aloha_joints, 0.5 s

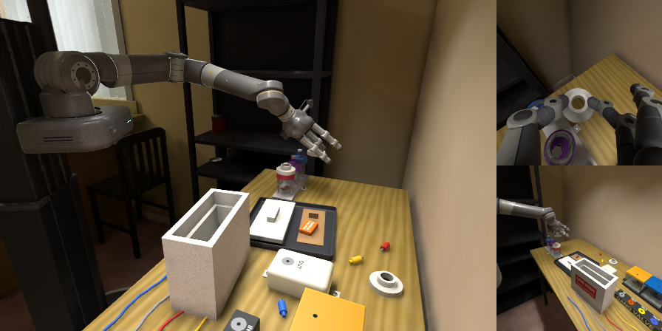R joints -59 87 -77 97 -30 -66 -146, 806 172 169, 67 21 -71, 32 -95 2, 32, tips 0 -31 176, 30 98 175, 0 24 178, -30 99 175. Torso joints 858. Base. Camera 477 -830 478, 7 93 -35, 100 -8 -1
[-1.033, 1.521, -1.350, 1.686, -0.528, -1.151, -2.552, 0.21, 0.000, -0.031, 0.176, 0.030, 0.098, 0.175, 0.000, 0.024, 0.178, -0.030, 0.099, 0.175, 0.858, 0.000, 0.000, 0.000]

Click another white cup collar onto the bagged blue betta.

[-1.170, 1.475, -1.356, 1.756, -0.534, -1.197, -2.594, 0.11, 0.000, -0.021, 0.173, 0.030, 0.095, 0.176, 0.000, 0.013, 0.174, -0.030, 0.094, 0.176, 0.857, 0.000, 0.000, 0.000]
